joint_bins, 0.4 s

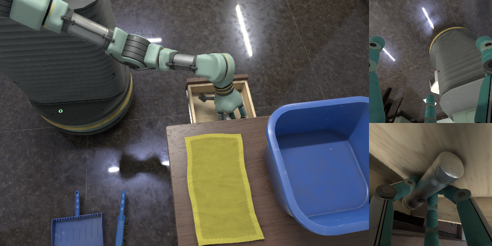R joints 54 8 29 59 119 96 89, 664 -512 20, 32 -42 -85, 85 53 6, 17, tips 0 -28 151, 7 7 147, -8 9 148. L joints 126 23 -102 104 -90 103 -45, 418 65 300, 0 0 -100, 0 -100 0, 142, tips 0 82 147, 71 -41 147, -71 -41 147. Torso joints 135. Camera 397 -832 828, 11 39 -92, 99 -13 6

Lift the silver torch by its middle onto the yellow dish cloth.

121 123 127 146 127 131 121 3 128 128 128 128 128 128 128 128 128 128 128 128 128 128 128 128 255 128 128 128 128 128 128 128 128 128 128
